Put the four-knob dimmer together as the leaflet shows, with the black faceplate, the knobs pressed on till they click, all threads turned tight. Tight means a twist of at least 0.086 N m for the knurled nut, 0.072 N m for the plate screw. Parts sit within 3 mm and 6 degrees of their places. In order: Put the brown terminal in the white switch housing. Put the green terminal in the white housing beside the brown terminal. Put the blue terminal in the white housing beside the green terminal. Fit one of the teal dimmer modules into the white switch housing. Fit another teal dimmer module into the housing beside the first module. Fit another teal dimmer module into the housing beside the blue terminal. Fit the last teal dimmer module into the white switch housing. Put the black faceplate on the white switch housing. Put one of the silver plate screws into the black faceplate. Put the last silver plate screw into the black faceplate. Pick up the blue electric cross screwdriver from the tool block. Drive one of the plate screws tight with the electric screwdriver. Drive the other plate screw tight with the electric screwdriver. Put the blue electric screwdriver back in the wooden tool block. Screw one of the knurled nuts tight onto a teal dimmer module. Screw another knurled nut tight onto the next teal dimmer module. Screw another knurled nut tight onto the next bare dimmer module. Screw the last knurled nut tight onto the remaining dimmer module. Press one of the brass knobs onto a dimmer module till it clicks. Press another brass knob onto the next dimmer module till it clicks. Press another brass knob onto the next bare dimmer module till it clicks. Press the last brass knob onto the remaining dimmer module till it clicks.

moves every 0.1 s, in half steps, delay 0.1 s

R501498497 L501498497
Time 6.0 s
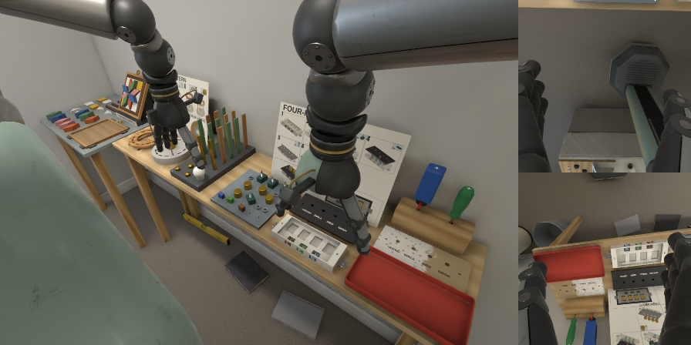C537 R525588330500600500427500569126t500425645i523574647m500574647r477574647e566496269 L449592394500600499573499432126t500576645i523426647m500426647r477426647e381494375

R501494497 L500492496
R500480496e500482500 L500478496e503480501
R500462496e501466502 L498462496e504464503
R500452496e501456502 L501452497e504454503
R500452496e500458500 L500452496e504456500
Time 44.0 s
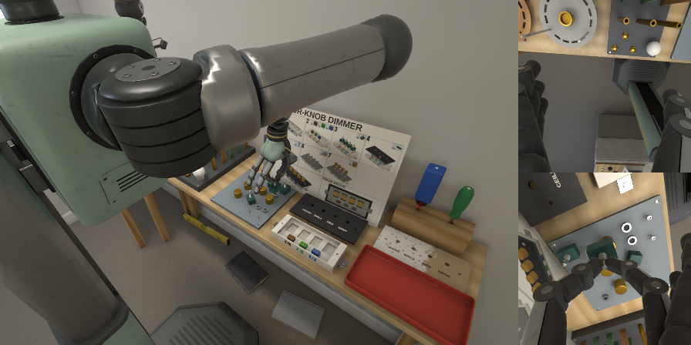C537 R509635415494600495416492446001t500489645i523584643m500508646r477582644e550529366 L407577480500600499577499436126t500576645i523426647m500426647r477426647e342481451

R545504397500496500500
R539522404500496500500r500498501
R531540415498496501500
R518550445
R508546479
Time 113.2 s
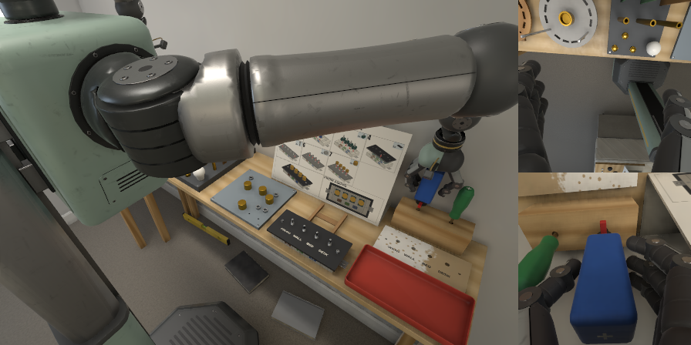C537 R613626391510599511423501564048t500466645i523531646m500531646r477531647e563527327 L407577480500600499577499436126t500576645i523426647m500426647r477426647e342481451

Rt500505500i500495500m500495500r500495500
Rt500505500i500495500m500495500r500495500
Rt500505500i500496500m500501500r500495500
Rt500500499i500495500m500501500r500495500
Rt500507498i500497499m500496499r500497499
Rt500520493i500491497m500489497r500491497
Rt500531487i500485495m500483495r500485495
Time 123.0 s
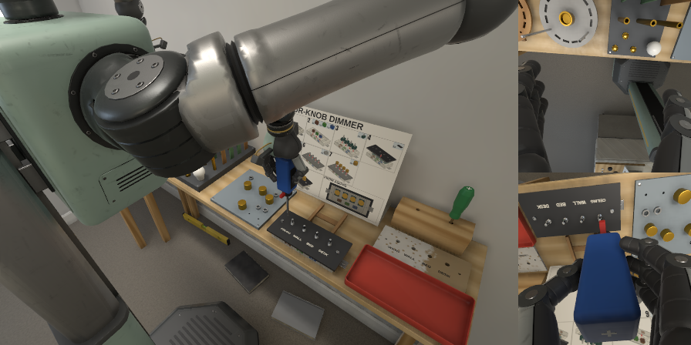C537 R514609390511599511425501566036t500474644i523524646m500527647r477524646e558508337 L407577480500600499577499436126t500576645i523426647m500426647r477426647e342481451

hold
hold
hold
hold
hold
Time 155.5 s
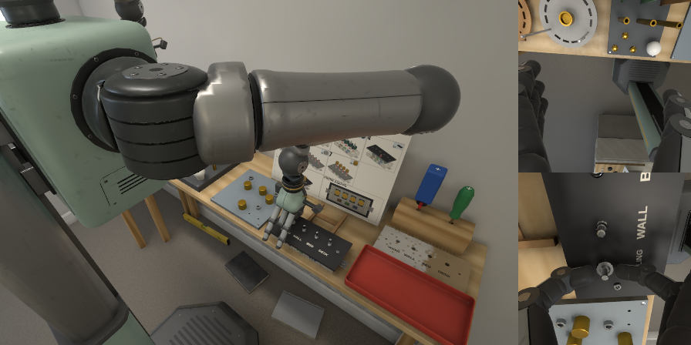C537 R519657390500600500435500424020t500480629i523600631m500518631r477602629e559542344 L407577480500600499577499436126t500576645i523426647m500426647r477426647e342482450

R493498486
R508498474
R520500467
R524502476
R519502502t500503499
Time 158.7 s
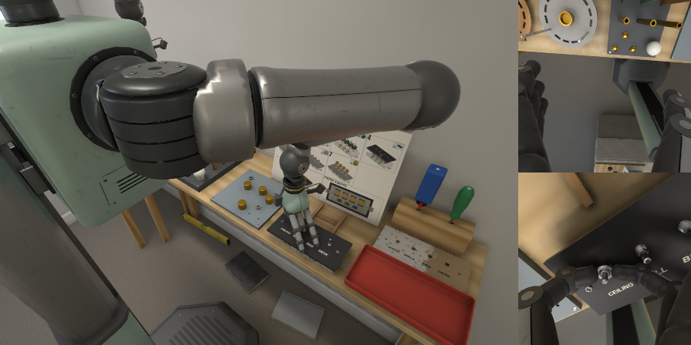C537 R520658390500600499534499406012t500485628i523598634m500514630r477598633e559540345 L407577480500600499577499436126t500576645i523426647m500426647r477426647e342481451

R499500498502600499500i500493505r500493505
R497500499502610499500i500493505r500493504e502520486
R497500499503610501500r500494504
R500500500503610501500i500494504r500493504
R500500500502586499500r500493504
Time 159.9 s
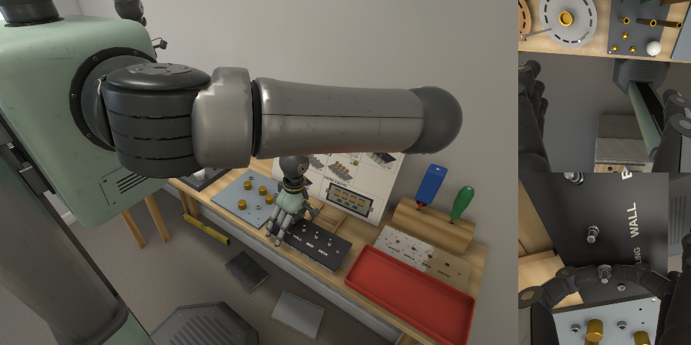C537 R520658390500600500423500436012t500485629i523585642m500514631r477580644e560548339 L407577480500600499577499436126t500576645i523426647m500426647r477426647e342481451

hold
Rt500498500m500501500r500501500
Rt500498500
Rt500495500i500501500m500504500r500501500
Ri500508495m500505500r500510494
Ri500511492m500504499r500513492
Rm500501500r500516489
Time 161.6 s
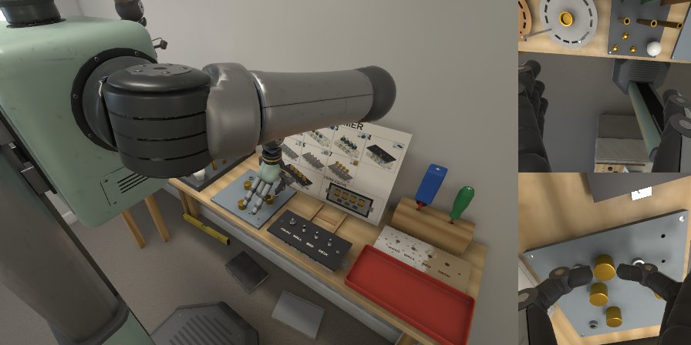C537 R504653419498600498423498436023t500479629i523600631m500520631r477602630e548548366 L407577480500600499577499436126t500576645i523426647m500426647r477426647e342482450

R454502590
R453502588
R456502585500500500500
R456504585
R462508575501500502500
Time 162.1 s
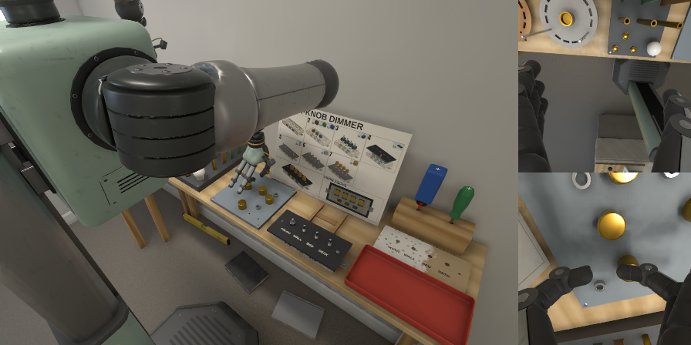C537 R491654444497600496423495436023t500479629i523600631m500520631r477602629e529549387 L407577480500600499577499436126t500576645i523426647m500426647r477426647e342481450

R475514549
R486514526
hold
R502500499
hold
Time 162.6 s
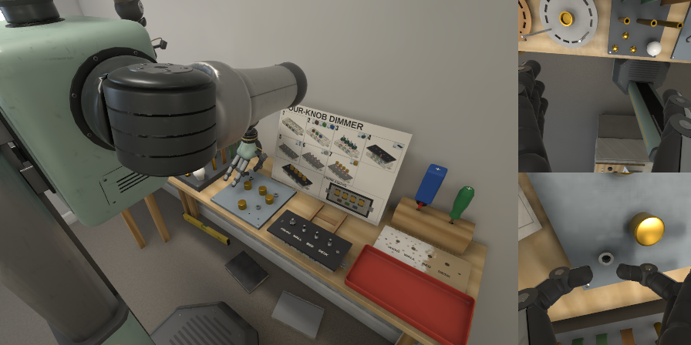C537 R485657454496600496423494436023t500479629i523600631m500520631r477602629e515552395 L407577480500600499577499436126t500576645i523426647m500426647r477426647e342481450

hold
R501494478500492500500
R504488456500482500500
R510490440500474500500
R513494428500468500500
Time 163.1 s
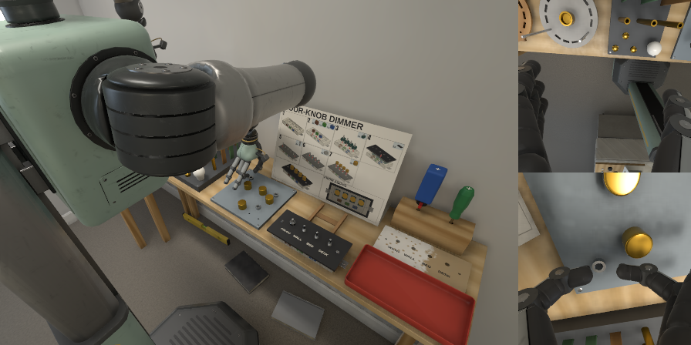C537 R486656449497600496429495429023t500479629i523600631m500520631r477602629e519551393 L407577480500600499577499436126t500576645i523426647m500426647r477426647e342481450

R512498426500464500500
R510498427498464501500e540486472
R508498428498466501500e536482474
R508500423498466501500
R510500427500466500500
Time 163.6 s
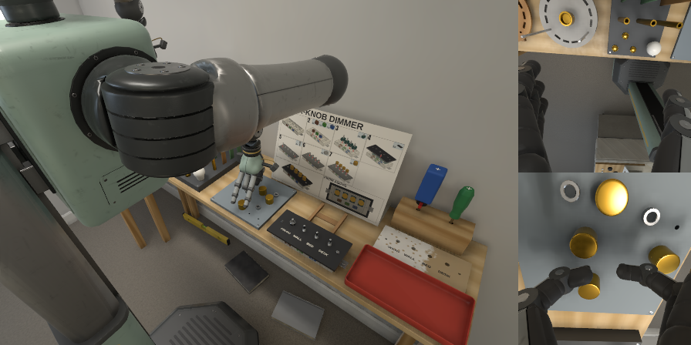C537 R489656429498600495457495410023t500479629i523600631m500520631r477602629e533547384 L407577480500600499577499436126t500576645i523426647m500426647r477426647e342481451

R512502426500466500500
R510506436498470501500
R507508453499478503500
R503506474500488500500
R500502491
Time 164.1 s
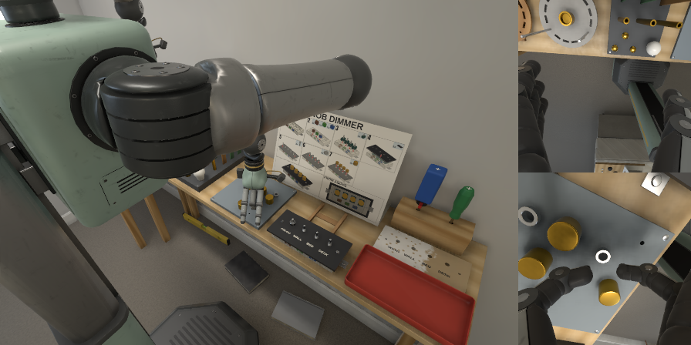C537 R492657413499600495482495402023t500479629i523600631m500520631r477602629e541545376 L407577480500600499577499436126t500576645i523426647m500426647r477426647e342481451

hold
R501498497
R501500497
R504510500
R505522502
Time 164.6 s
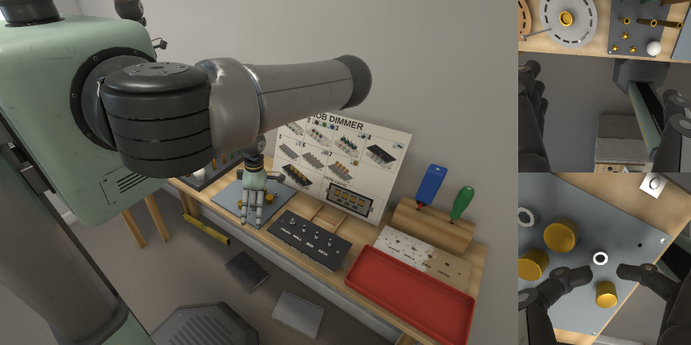C537 R492658413499600495482495402023t500479629i523600631m500520631r477602629e541545376 L407577480500600499577499436126t500576645i523426647m500426647r477426647e342481451

R505526502
R502524499
R501514497500500500500
hold
hold
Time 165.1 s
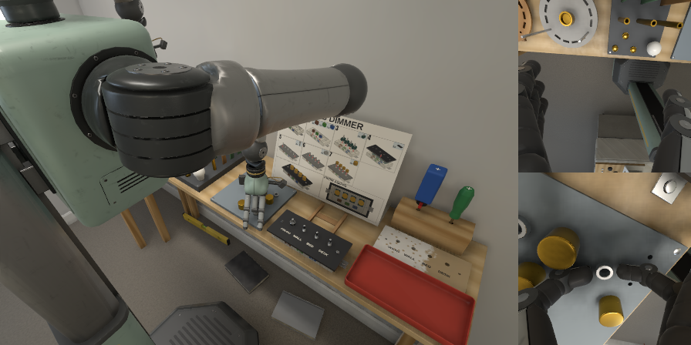C537 R493664414499600494482494402023t500479629i523600631m500520631r477602629e540549376 L407577480500600499577499436126t500576645i523426647m500426647r477426647e342481451

Rt500502500i500502498m500498500
Rt500505500m500495500
Rm500495500
Rt500504500m500495500
Rt500503500i500503497m500495500
Rt500500499m500497498
Rt500503497i500501499m500492495r500496504
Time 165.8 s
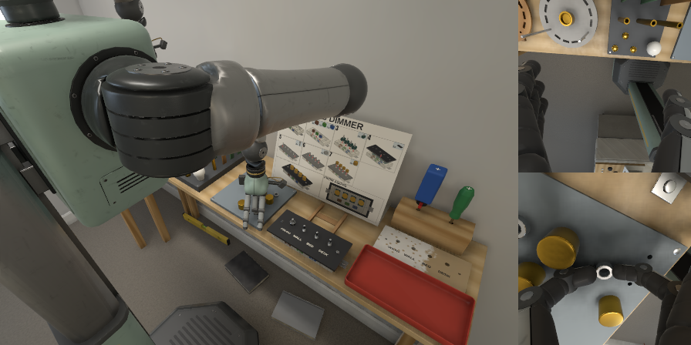C537 R493664414499600495482494402014t500483629i523599632m500515631r477602629e540549376 L407577480500600499577499436126t500576645i523426647m500426647r477426647e342481451

Rt500506496i500498502m500488492r500494505
R499496498t500507496i500495504m500488493r500494505
R499478498t500508496i500494505m500487494r500494505
R502456495i500494504r500494505
R518442481500510500500t500509496i500495503r500493505
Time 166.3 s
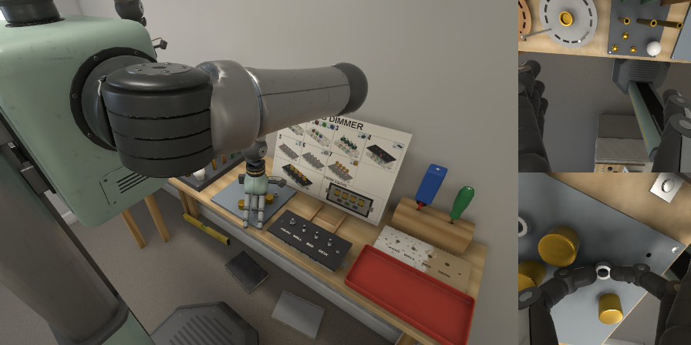C537 R492662414499600495482494402012t500483628i523595636m500513630r477597634e540548376 L407577480500600499577499436126t500576645i523426647m500426647r477426647e342481451

R536438463500522500500t500510495i500497502m500487493
R560454443500528500500
R574480432500532500500r500496503e556476416
R580494430500532500500m500486492r500495503
R580498430500532500500
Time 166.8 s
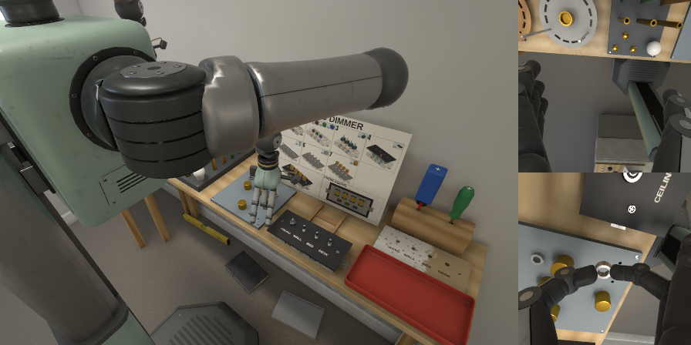C537 R505650403498600495463495407012t500484629i523586642m500513631r477589640e552540362 L407577480500600499577499436126t500576645i523426647m500426647r477426647e342481451

R576500431500532500500r500499500
R573500430500530500500i500502499r500499500
R559504442500524500500r500498501
R540506459500516500500r500496502
R519504480500508500500
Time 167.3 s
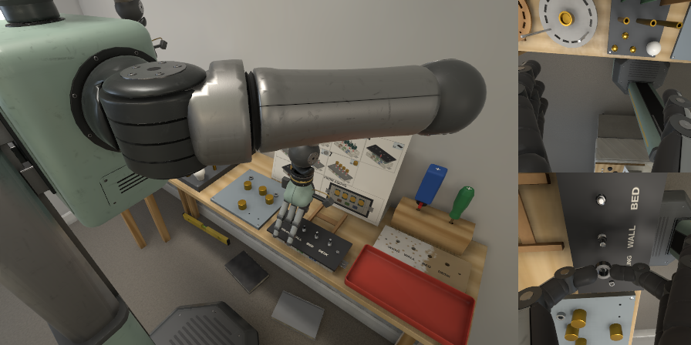C537 R525650385497600496439495421012t500484629i523588641m500513631r477584642e562538335 L407577480500600499577499436126t500576645i523426647m500426647r477426647e342481451

R506500495
Rr500497501
R498498501499500498500
R499498498
R499498498500500500500r500498501
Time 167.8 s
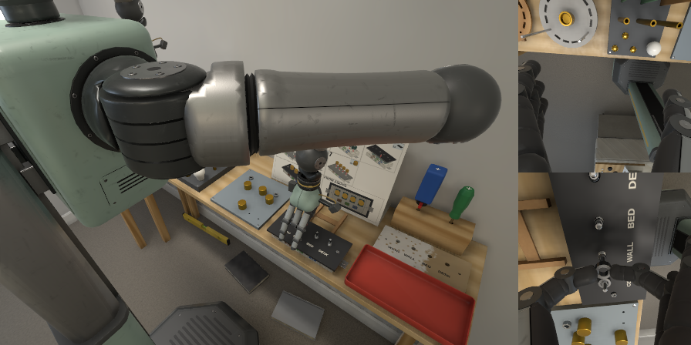C537 R528651383497600496436495424012t500484629i523588640m500513631r477580644e562538332 L407577480500600499577499436126t500576645i523426647m500426647r477426647e342481451

R499500498
R501508497
R501516497
R499518498
R499518498
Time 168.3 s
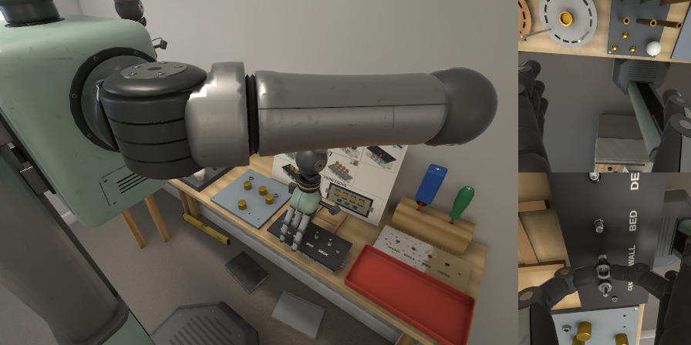C537 R528653383497600496436495424012t500484629i523588640m500513631r477578645e562539332 L407577480500600499577499436126t500576645i523426647m500426647r477426647e342481451

R499514498e499504507
R499510498e499502507
R499508498e500502504
R498508496
hold
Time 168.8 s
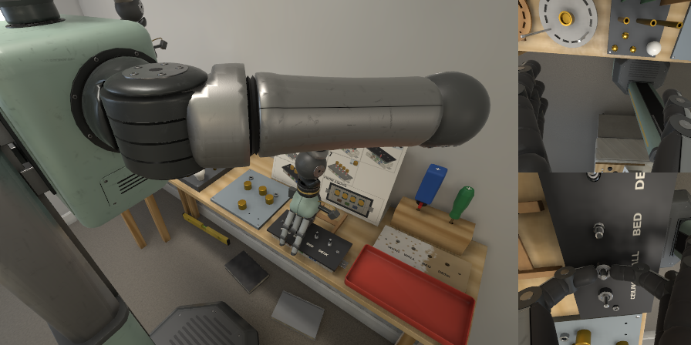C537 R528657383497600496436495424012t500484629i523588640m500513631r477578645e562541334 L407577480500600499577499436126t500576645i523426647m500426647r477426647e342482451

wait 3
Rt500507496m500490495
R499498498t500502499m500496499
Rt500499500m500500501
Rm500501500
Rt500499500
Rt500499500m500501500
Rt500496500m500503500
R497498499t500495500m500504500
R480500500505500496500t500497500
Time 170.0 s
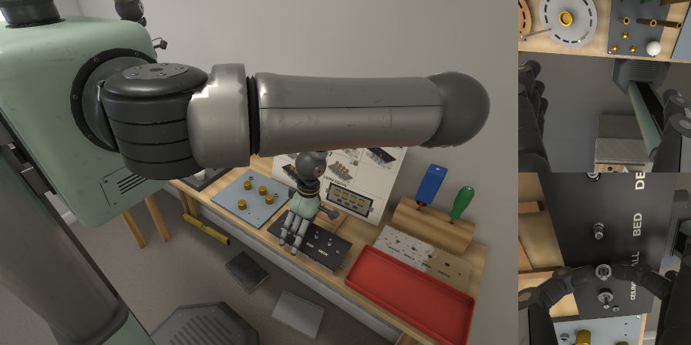C537 R528657383497600496436495424015t500482629i523588640m500515631r477578645e562541334 L407577480500600499577499436126t500576645i523426647m500426647r477426647e342482451

R469500499508500494500t500499500i500506495r500511494
R500500480t500501500i500510493r500516491
R537500465502500499500t500502500i500508494r500514492
R551502481i500506496r500509494
R537502514t500504499
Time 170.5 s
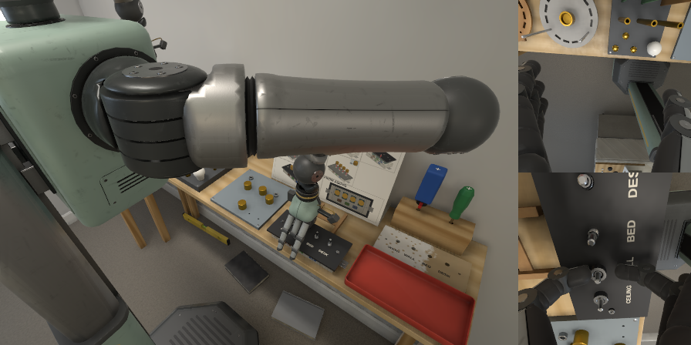C537 R529657380500600499436499423022t500478629i523596635m500518631r477592638e562542329 L407577480500600499577499436126t500576645i523426647m500426647r477426647e342482450

R497498541t500502500i500503498r500506496
R458498542i500503497r500507495e489504562
R444498517
R461498483m500496499
R504498456i500502498r500502498
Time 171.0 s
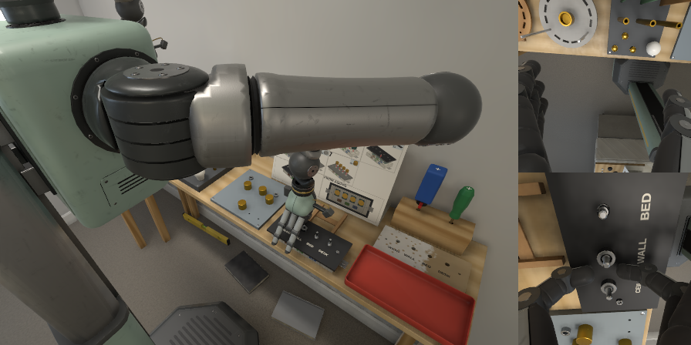C537 R524657385500600499436499423021t500481629i523600631m500519631r477600631e561542336 L407577480500600499577499436126t500576645i523426647m500426647r477426647e342481450

R544500453t500499500i500502498
R557502476t500500499r500502498
R537502514r500503497
R495498542
R454498544
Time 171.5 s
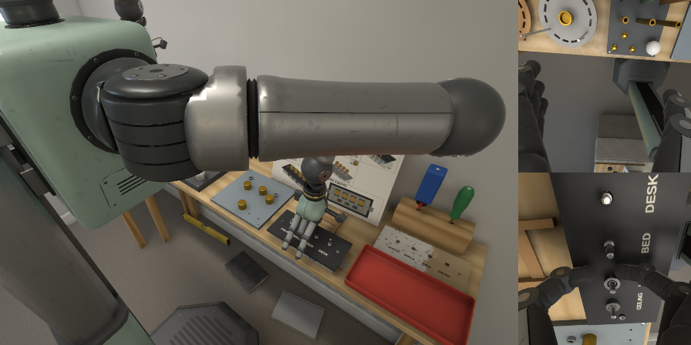C537 R533657383500600499436499424021t500480629i523602629m500518631r477600632e562541329 L408577479500600499577500436126t500576645i523426647m500426647r477426647e342482450

R444498517r500504496e492506539
R461500483
R503500454
R542498454
R556500478
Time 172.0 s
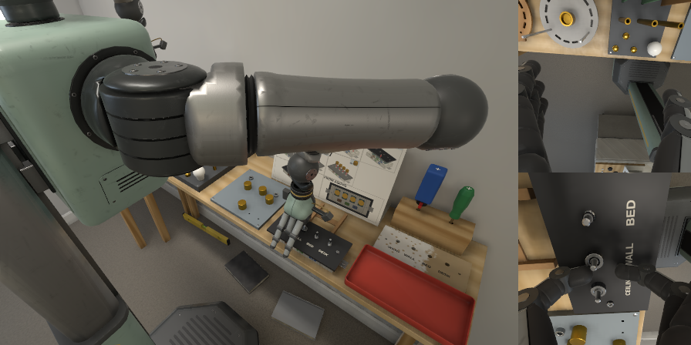C537 R526657382500600500436500423023t500478630i523602629m500518631r477600631e562542333 L406577480500600499577499436126t500576645i523426647m500426647r477426647e342481451

R537502514t500503499
R495500542
R455498545t500501500
R442496518e495504536
R461498483m500496499e498504505
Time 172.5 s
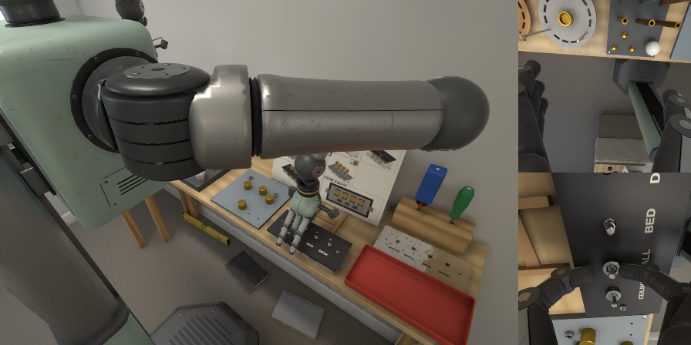C537 R529657385499600499436499423024t500480629i523602629m500522632r477600631e561542334 L408577479500600499577500436126t500576645i523426647m500426647r477426647e342481451

R503500454e505498464
R542500452e509488445
R555500476
R537502514
R495500542
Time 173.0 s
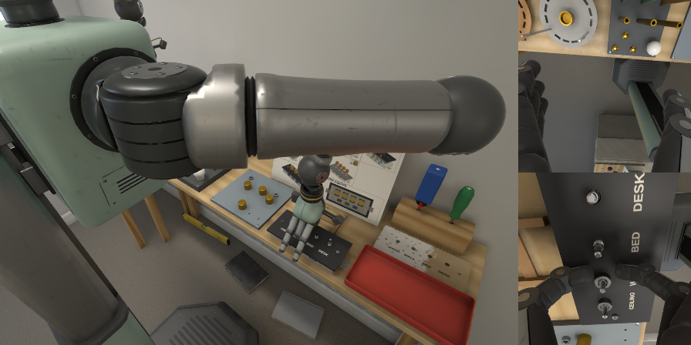C537 R532657380500600499436500423021t500480629i523602629m500518631r477600631e562541328 L407577479500600499577499436126t500576645i523426647m500426647r477426647e342482451

R456498543
R442496518
R459498484
R503500454
R544500453
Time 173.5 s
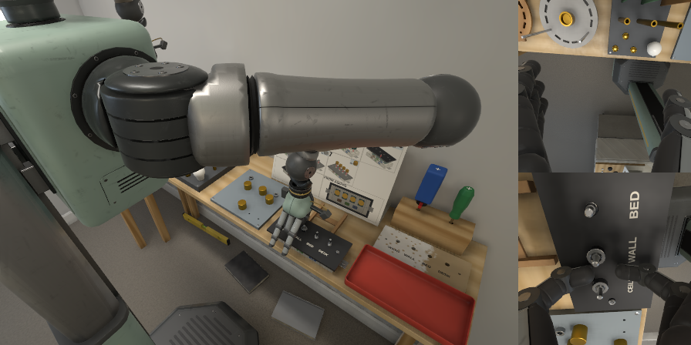C537 R524657383500600499436499423020t500480629i523602629m500518631r477600631e561543335 L407577480500600499577499436126t500576645i523426647m500426647r477426647e342481451

R558502477
R539502513
R495498542e493500547
R454498544e490502564
R442496518
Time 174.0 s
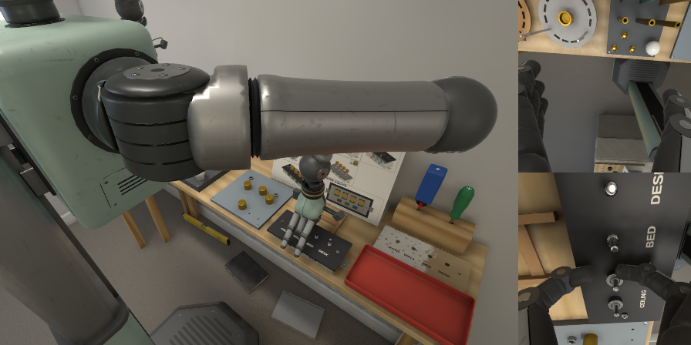C537 R531658383500600498436498423023t500480629i523602629m500520631r477600631e562542332 L408577479500600499577500436126t500576645i523426647m500426647r477426647e342481451

R461498483
R504500456
R544500453
R558500477
R539502513
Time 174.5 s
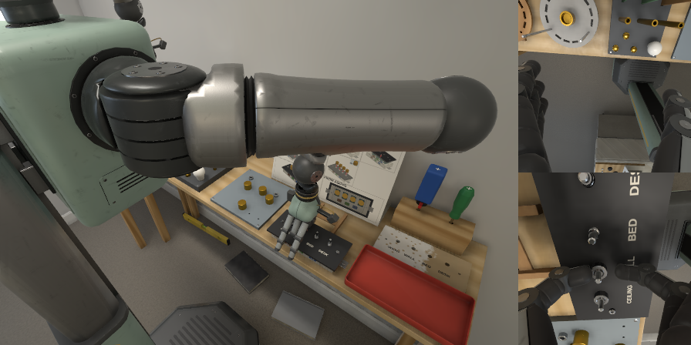C537 R528657381500600500436500423022t500478630i523602629m500518631r477600631e562542330 L406577480500600499577499436126t500576645i523426647m500426647r477426647e342482450

R495500542
R458498542
R463496515
R491498486
R504500476
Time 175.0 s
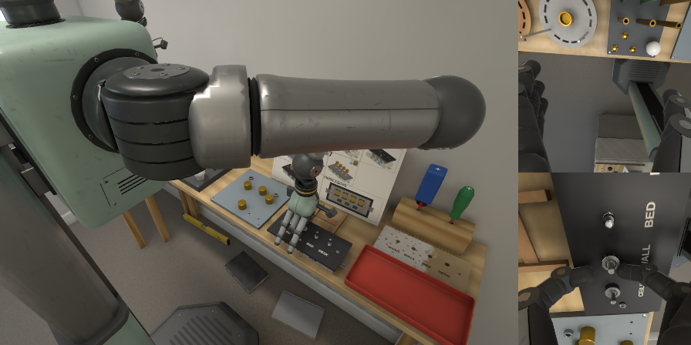C537 R528657386500600499436499423022t500480629i523602629m500520631r477600631e561542334 L408577480500600499577499436126t500576645i523426647m500426647r477426647e342481450

R502500486e502494495
hold
hold
R490500502
R482500504
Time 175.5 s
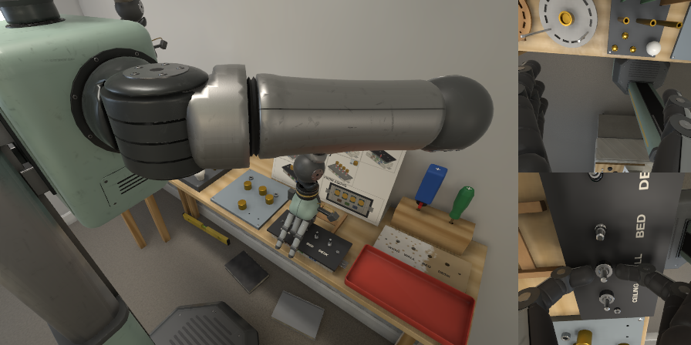C537 R528658383500600499436499423020t500480629i523602629m500518631r477600631e562542332 L407577480500600499577499436126t500576645i523426647m500426647r477426647e342482451

R488498493
R500498480
R515500471
R522500467
R511504490500500500500
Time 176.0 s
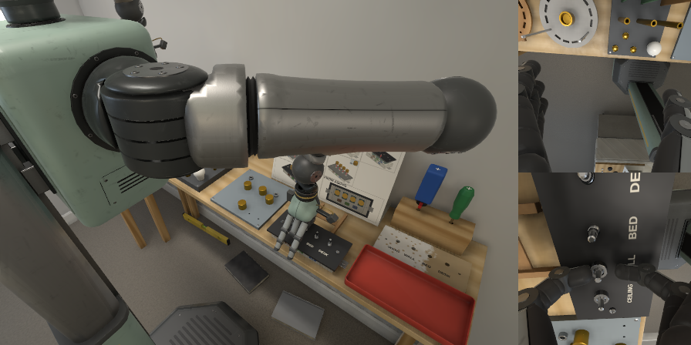C537 R527657381500600500436500423022t500478630i523602629m500518631r477600631e562542330 L407577480500600499577499436126t500576645i523426647m500426647r477426647e342482450

R499504521500494500500t500503499
R494502525500460500500
R496500511500424500500t500501500e498488523
R500498500500410500500e500484513
R501498497500408500500e500502500
